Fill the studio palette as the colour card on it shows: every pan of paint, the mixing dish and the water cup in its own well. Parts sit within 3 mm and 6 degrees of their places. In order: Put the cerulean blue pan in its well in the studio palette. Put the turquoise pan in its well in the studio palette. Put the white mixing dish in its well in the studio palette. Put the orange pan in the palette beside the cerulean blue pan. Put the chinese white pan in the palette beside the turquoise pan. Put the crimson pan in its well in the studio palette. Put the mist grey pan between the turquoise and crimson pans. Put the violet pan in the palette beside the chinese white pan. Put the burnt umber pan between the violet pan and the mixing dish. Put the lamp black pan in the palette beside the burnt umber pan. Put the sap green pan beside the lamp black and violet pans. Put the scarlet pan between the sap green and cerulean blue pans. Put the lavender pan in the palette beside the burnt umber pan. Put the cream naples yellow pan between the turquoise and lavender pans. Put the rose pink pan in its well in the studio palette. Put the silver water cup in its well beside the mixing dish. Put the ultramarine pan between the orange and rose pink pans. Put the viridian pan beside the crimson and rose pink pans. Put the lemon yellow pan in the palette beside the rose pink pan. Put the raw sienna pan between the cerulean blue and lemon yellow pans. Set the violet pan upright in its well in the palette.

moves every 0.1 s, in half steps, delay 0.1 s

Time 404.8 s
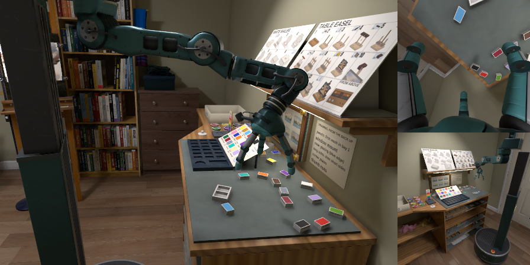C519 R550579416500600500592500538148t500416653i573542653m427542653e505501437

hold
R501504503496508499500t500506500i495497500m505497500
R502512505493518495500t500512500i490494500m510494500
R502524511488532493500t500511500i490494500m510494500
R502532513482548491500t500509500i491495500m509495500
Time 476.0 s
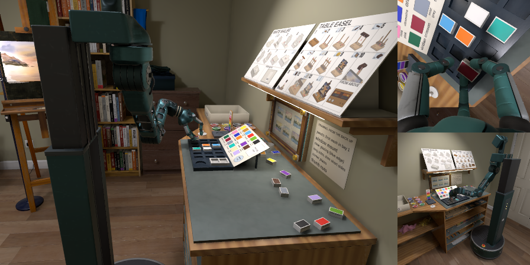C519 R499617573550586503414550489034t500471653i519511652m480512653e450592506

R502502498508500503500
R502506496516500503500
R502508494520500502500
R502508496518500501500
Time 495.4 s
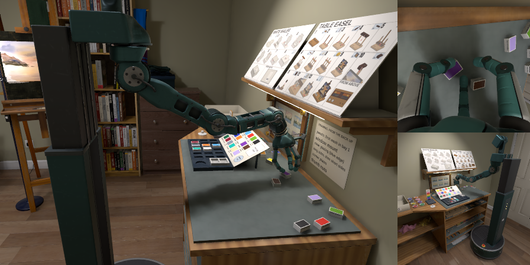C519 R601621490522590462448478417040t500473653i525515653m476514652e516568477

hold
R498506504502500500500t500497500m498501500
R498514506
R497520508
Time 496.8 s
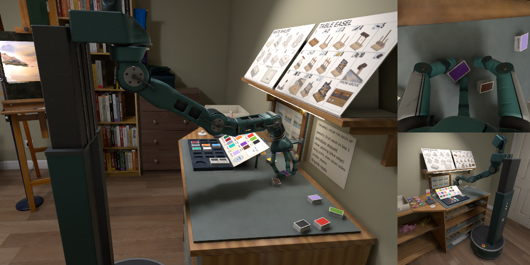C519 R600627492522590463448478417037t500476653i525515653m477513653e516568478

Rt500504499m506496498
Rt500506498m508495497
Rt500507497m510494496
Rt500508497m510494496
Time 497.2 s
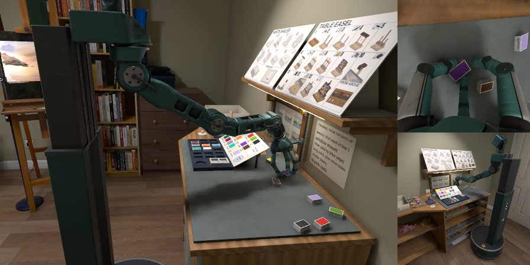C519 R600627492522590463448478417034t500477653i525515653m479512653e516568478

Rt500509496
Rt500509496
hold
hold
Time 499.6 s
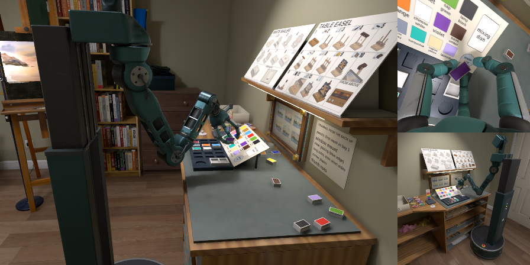C519 R538601525555584506512499401033t500478652i525515653m479512654e475601476

R412548569487448507500
R423556560482452503500
R444554542478464498500
R468544524480476494500
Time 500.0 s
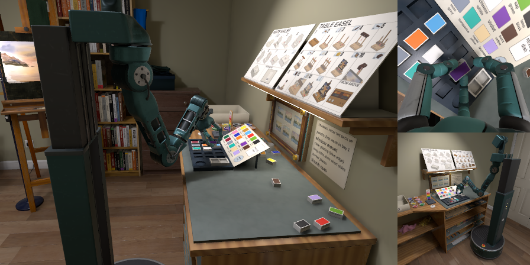C519 R520612539548587514547488412033t500478652i525515653m479512654e468603478

R487524511488486497500
R498508502
hold
hold
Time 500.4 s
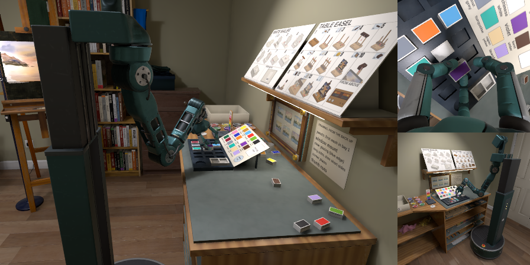C519 R517616541549587511554481418033t500478652i525515653m479512654e466603479

R500514502496500500500
R500528502492500499500
R500526502494500500500
R500518500
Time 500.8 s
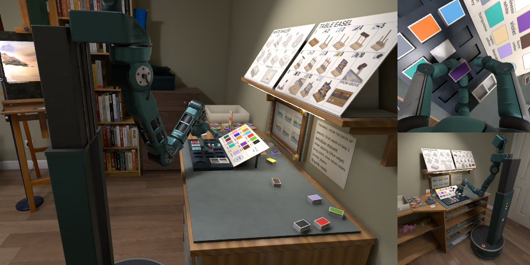C519 R517620541549587508554478419033t500478652i525515653m479512654e465603479

R500512500
R500508500
R498504498500500502500
R498504496498500504500
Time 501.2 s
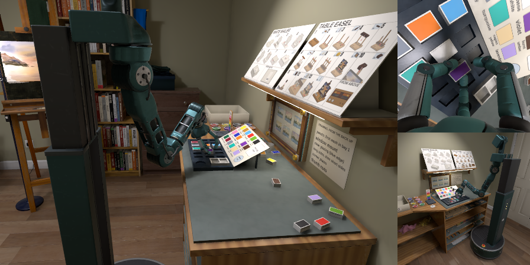C519 R517623541549587508553477419033t500478652i525515653m479512654e464604478

R502502498499500508500
R504502500499500512500
hold
hold
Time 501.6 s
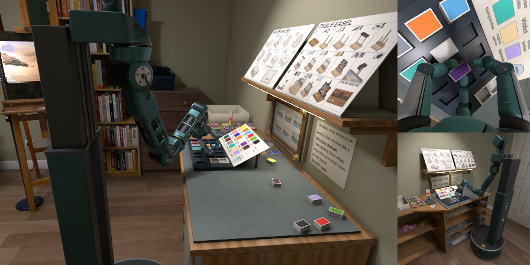C519 R518623541543590507555480419034t500478652i525515653m479512654e466603479

hold
R500500500t500492499m497502500
Rt500493498m495503500
Rm494503500
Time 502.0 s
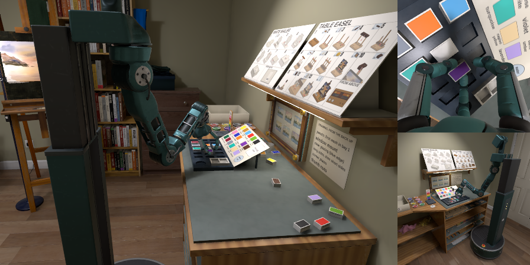C519 R518623541543590507555480419036t500475652i525515653m479512653e467603479

Rt500496500m494503500
Rt500500501m496503501
Rt500501502m498501502
Rt500503502m503499501
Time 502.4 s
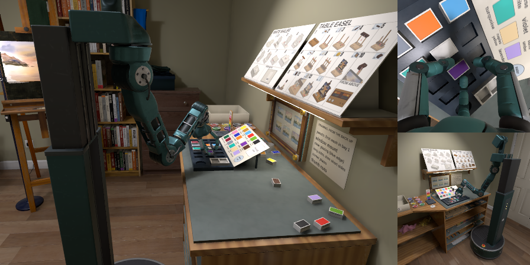C519 R518623541543590507555480419041t500472651i525515653m475514653e467603479

Rm505497501
Rt500501500m505497501
Rm505497501
Rt500499500m503499500
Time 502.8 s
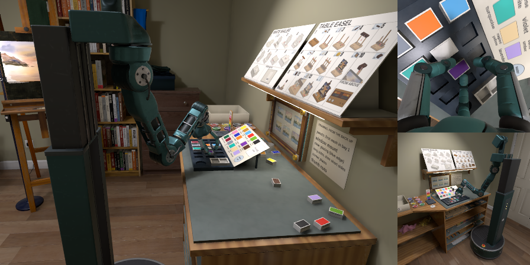C519 R518623541543590507555480419036t500474653i525515653m479512654e467603479

Rt500499500m500500499
R502498500m496502499
R502482500502502500500t500500499m495503499
R504466498504508502500
R513456489511526507500t500499500m498501499
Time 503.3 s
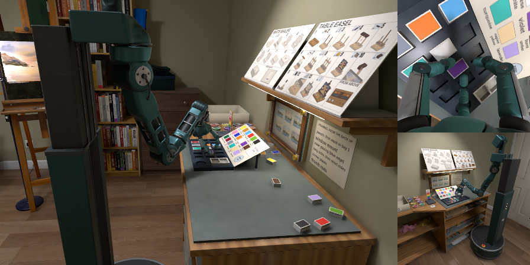C519 R518621540543590507554481418039t500473652i525515653m477513653e467603479

R526454480519546510500t500500501
R541456469519560508500
R552460458516568503500
R562464451514572499500
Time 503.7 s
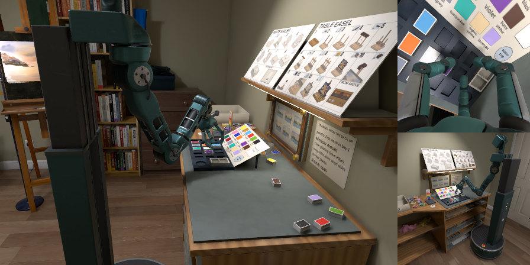C519 R524611535540592504522495403040t500473653i525515653m476514653e471601480

R569470445510572495500
R573476442507572493500
R579480438505572490500
R586484433503572488500
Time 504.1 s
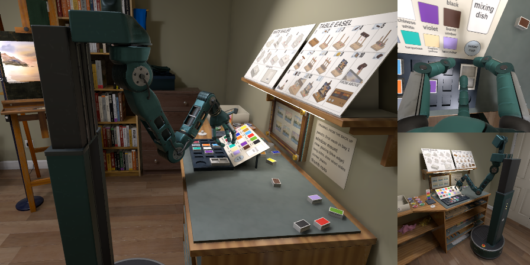C519 R540605523541591489468503405040t500473653i525515653m476514653e475600481

R590490429499570486500
R594498425497568486500
R598506424493564489500
R600518426490554495500
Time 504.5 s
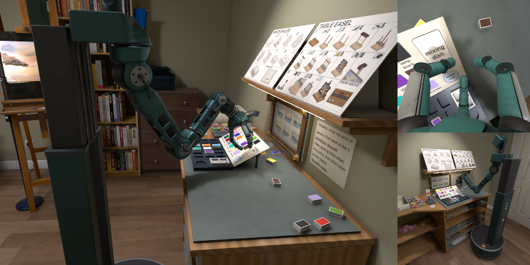C519 R559603506537587468425508434040t500473653i525515653m476514653e482596482

R596528429488542505500
R583536436485526517500
R569540445484514527500
R550540454487508531500
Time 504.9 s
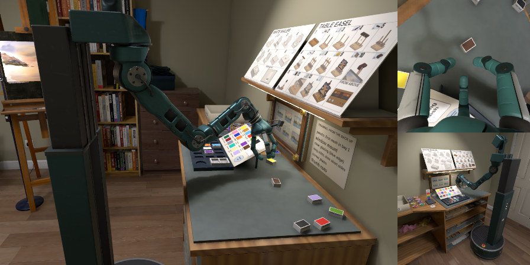C519 R578609491519585451410496457040t500473653i525515653m476514653e496587483

R533534465491506531500
R518524477496502526500
R507514487499502516500
hold
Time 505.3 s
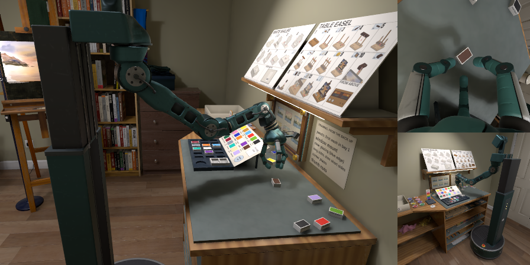C519 R584616484499584446411474462040t500473653i525515653m476514653e509575483

R500500498
R500500500500498500500
hold
R500502498t500497500m498501500
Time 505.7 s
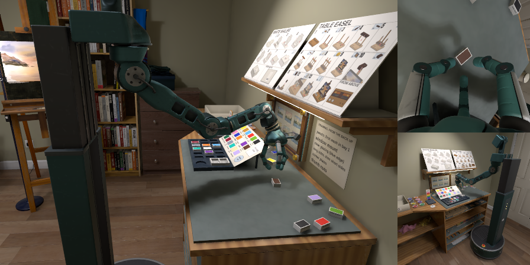C519 R584616483498584446411473462040t500473653i525515653m476514653e510574482

R499512488
R498524476
R499530468
R499530468
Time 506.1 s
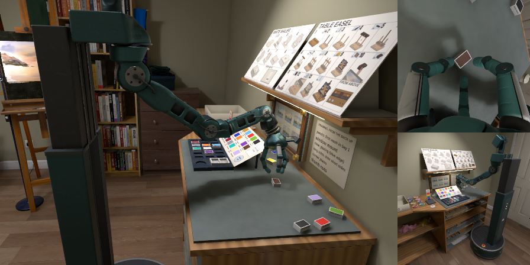C519 R584619480498584446412473462043t500470653i525515653m474515653e509575481

R500528472
R500524478
R499518482
R499512486
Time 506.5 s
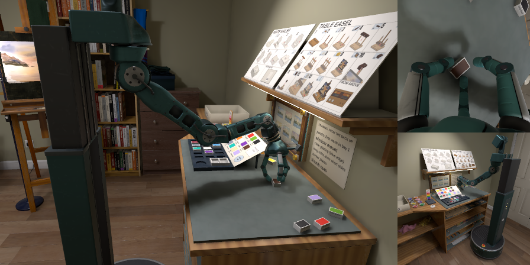C519 R584625474498584446411473462043t500470653i525515653m474515653e508579477

R499508492
hold
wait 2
Rt500508500m506497500
hold
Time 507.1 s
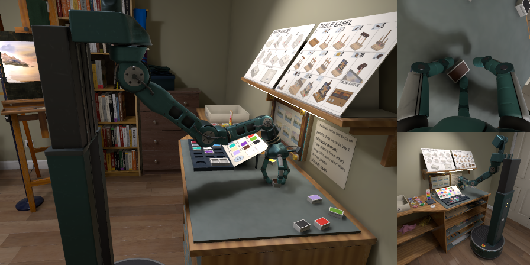C519 R584627473498584446412473462043t500470653i525515653m474515653e507580476

Rm506496500
Rt500503500
Rt500504499m506496499
Rt500506498m508495498
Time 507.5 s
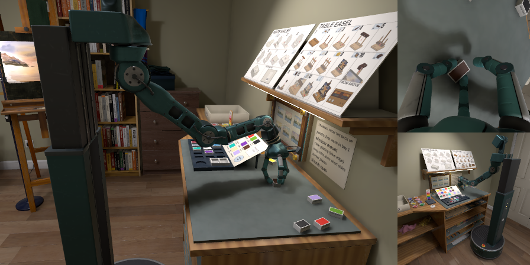C519 R584627473498584446412473462035t500476653i525515653m479512653e507580476

Rt500507497m509495497
Rt500509497m510494496
Rt500510496
Rt500510495
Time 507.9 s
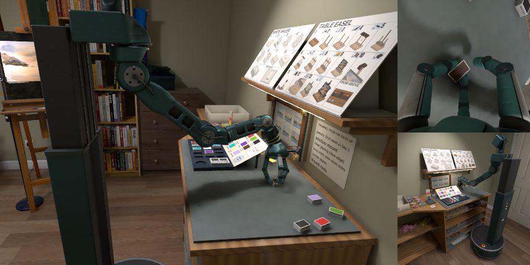C519 R584627473498584446412473462034t500477653i525515653m480512654e507580476

hold
hold
R500482500
R500464502500498500500
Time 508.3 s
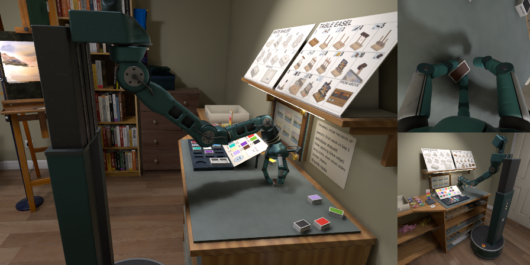C519 R584627473498584446412473462033t500479652i525515653m479512654e507580476

R496460504494488498500
R487464509489476493500
R474462518487462489500
R462458529487450489500
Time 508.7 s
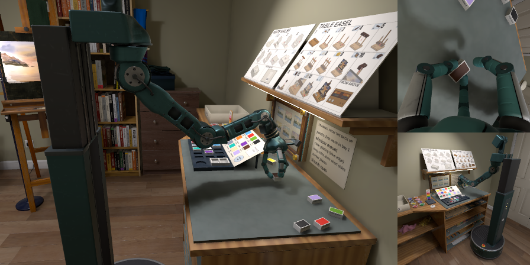C519 R583619474505582443415474455033t500479652i525515653m479512654e504582476

R444460544491444491500
R433464555494442494500
R420470566500440498500
R412476573504440500500
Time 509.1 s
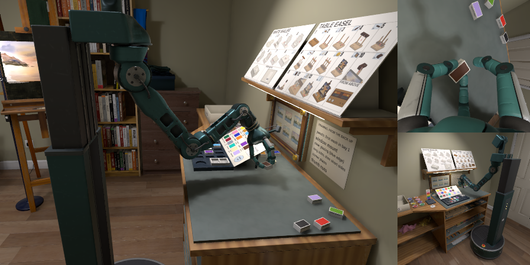C519 R572610483535576445437476426033t500479652i525515653m479512654e490594476

R408482577508440503500
R405488579508442505500
R405494581510444505500
R405500579509444507500
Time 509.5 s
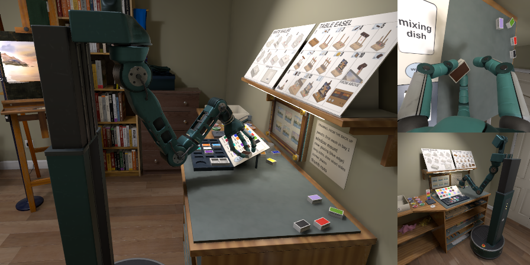C519 R553606500554578469477479405033t500479652i525515653m479512654e476601474

R405506579507444507500
R407512579504444504500
R410524575500442502500
R416536566494446502500
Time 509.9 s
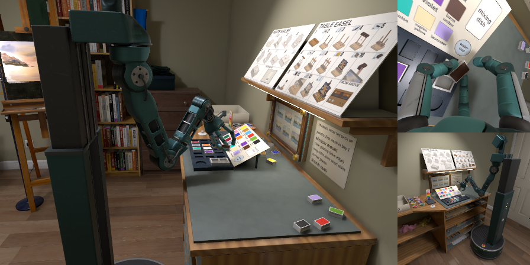C519 R533607518559581497518483403033t500479652i525515653m479512654e467605472

R438542549490458499500
R463540531486470497500
R483526515490484497500
hold
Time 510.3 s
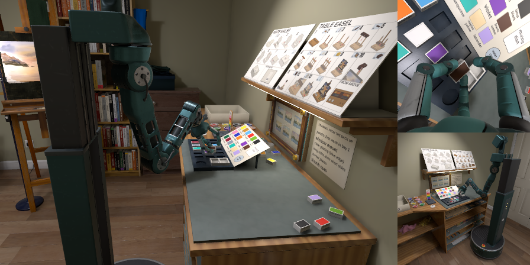C519 R519615529559580511548476416033t500479652i525515653m479512654e460606470

hold
hold
R502508502492500501500
R502516504486500501500
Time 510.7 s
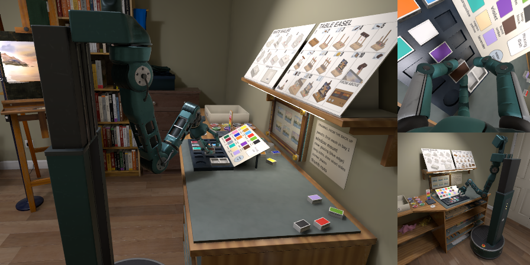C519 R519616529559580510550474417033t500479652i525515653m479512654e459607470

R502518504490500499500
R500520502
R498518500
R498514500
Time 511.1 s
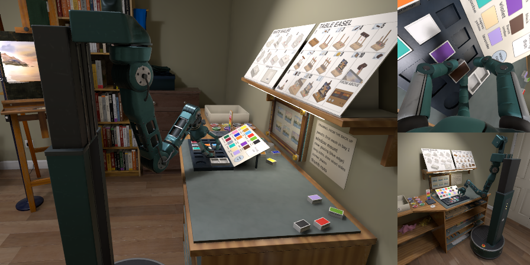C519 R519621530559580505550469419033t500479652i525515653m479512654e460606471

R500510500
R502508500
R500506498500500502500
R498504496500500506500
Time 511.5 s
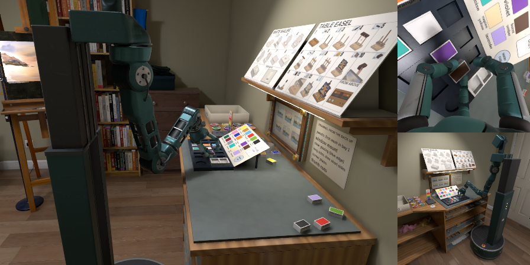C519 R519623530559580505550469419033t500479652i525515653m479512654e459607470

R500504498499500508500
R504502500497500510500
R502502502499500508500t500499501m503498498
R502502502500500504500t500498502m504498497
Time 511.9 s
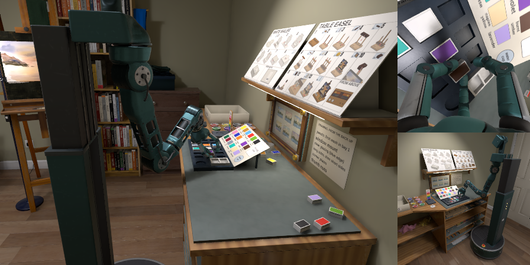C519 R519623530554584504552471419033t500479652i525515653m479512654e460606471

Rt500498503m505497497
Rt500500502m507496496
Rt500501501m510495496
Rt500502499
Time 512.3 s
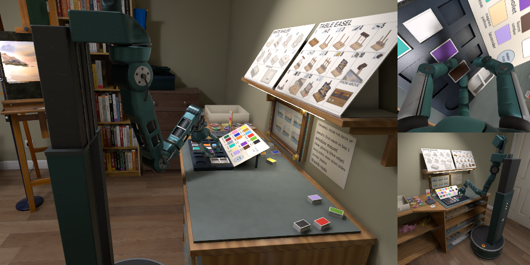C519 R519623530553584505552472419034t500477654i525515653m479512653e461606471

Rt500492500m505497497
Rt500494498m503498497
Rm501499498
Rt500492499m498501500
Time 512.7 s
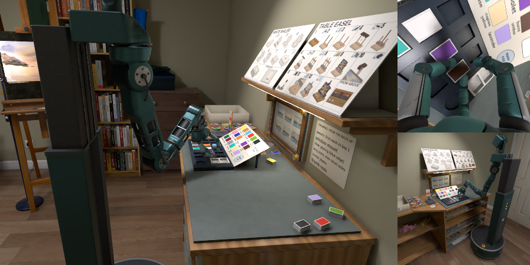C519 R519623530553584505552472419035t500474652i525515653m481511651e461606471

R498502500t500488501m494503502
Rt500486503m493504503
Rt500489504m495503503
Rt500494504
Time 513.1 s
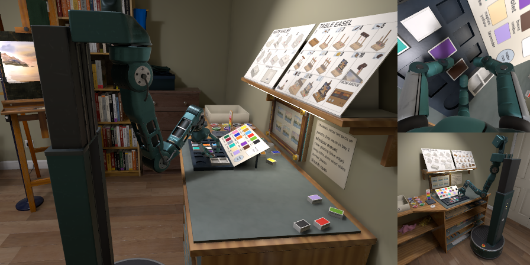C519 R519623529553584505552472419040t500470652i525515653m479512652e461606471

Rt500498503m495503502
Rt500500503m494503502
Rt500499503
Rt500497503
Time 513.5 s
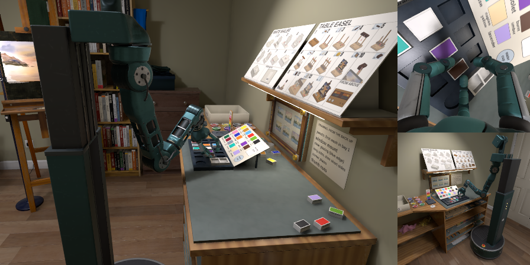C519 R519622530553584505552472419040t500472654i525515653m476514653e461606472

Rt500494502m498501500
Rt500491500m501499498
Rt500493499m503498498
Rt500494498m505497497
R500496500t500493498m505497498
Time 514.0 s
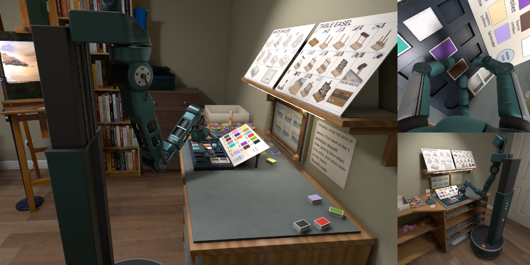C519 R519623530553584505552472419040t500471653i525515653m477513652e461606471

R500478498502500500500t500493499m502499500
R505460490514500499500t500494501m499501501
R512450471528500500500t500500503m497501502
R521448443536504503500t500505501m497502501
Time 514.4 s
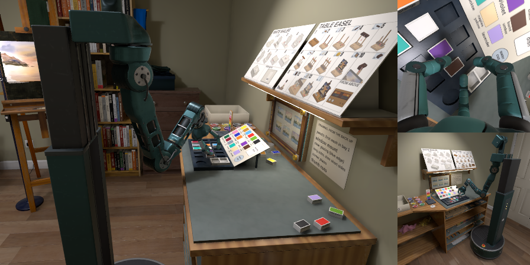C519 R520617528553584511552478418043t500464652i525515653m479512651e462606471

R531448416536514503500t500507500
R538456401528524504500t500506499
R541468393520532504500t500504499
R541478391512536503500
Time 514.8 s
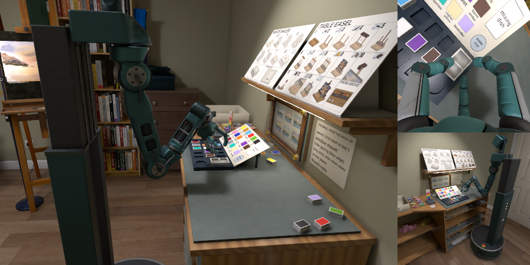C519 R527606510553581524541500409040t500471653i525515653m477513652e461607462

R541486389508538505500
R543490387506538504500
R543492385506540502500
R543494387504540500500
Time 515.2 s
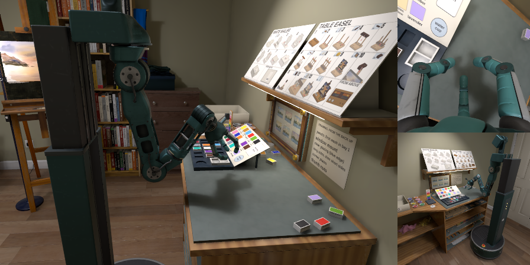C519 R535603485557581515515508401039t500472652i525515653m477513652e462607456

R543496387504540500500
R543500387506540500500
R543502387506540500500
R545504387506540500500
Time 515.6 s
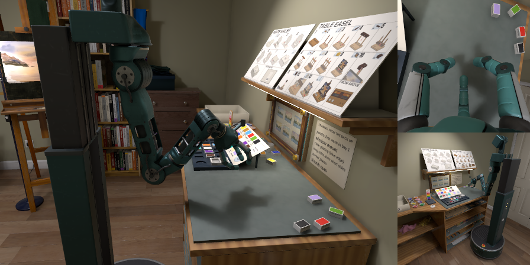C519 R545603460558581502486513402039t500472652i525515653m477513652e464607451

R547506387508540501500
R547508389510538499500
R549510390514538499500
R551514392520538500500
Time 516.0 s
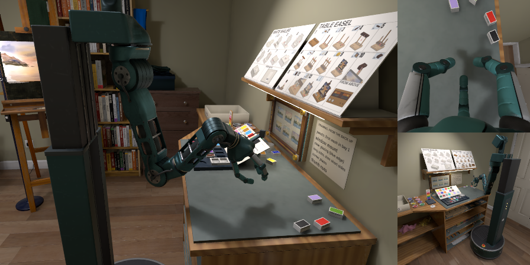C519 R555604436557582492459520411039t500472652i525515653m477513652e469605445

R555520392526536500500
R558526400534534501500
R561532413544532504500
R558534432550528506500
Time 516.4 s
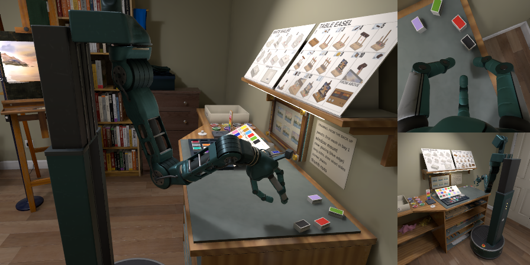C519 R566609413554584497437538432039t500472652i525515653m477513652e476602436

R550532456554522508500
R538528477547514510500
R525520492533508509500
R514510501520506504500
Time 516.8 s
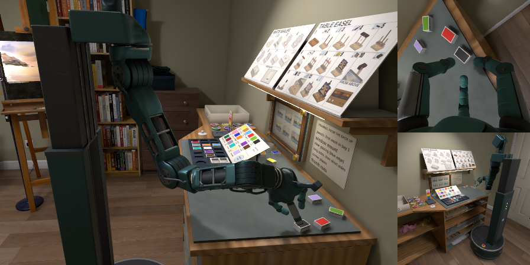C519 R576615405549585520426553459039t500472652i525515653m477513652e484595426

hold
hold
hold
hold
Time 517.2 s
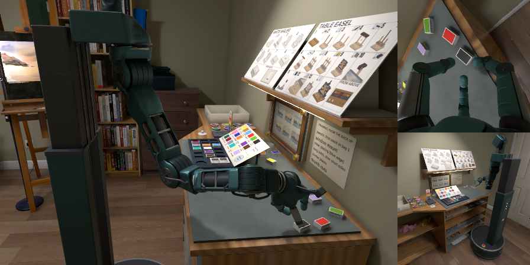C519 R577616405549584524425555463039t500472652i525515653m477513652e485594424

R512514505t500498500m497501500
R523526512
R527532516500498500500
R527530514
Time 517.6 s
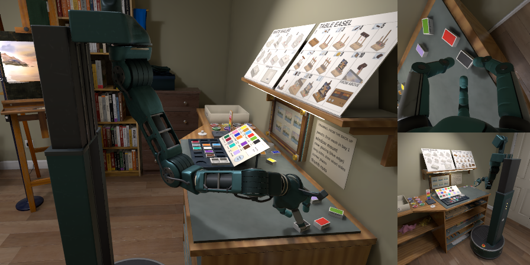C519 R580620407549584524425555463042t500471653i525515653m475515652e486593425

R525526512
R521522510
R515518507
R511512507
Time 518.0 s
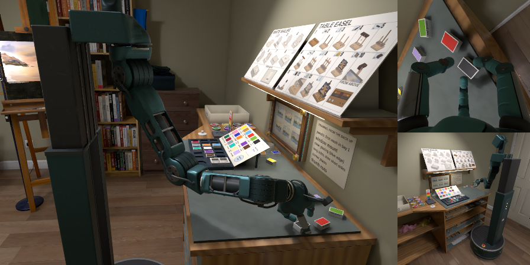C519 R585625409549584525425555463043t500470653i525515653m474515652e489592426

R506506504
hold
hold
Ri494496500m506497501
hold
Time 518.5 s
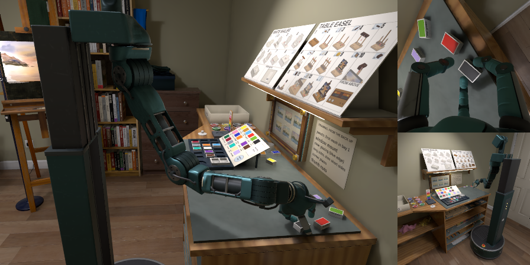C519 R586627410549584524425555463043t500470653i525515653m474515652e490591426

Rm506497500
Rm504498499
Ri496498499m505497498
Ri494497498m508496497
